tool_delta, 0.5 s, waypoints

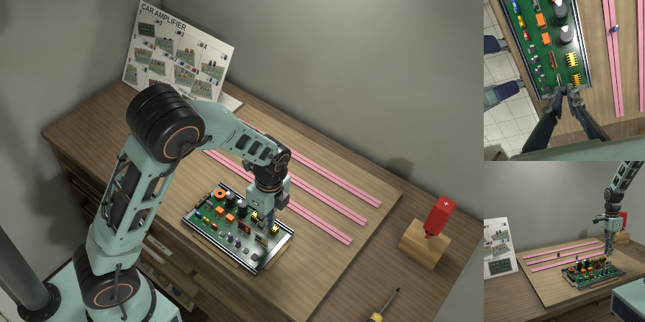R 59 1051 663, 0 100 1, 64 -1 77, 11. Base. Camera 1170, 0 77 64, 100 0 0

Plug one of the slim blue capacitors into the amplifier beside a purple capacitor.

R522445536501500500489 B500500500
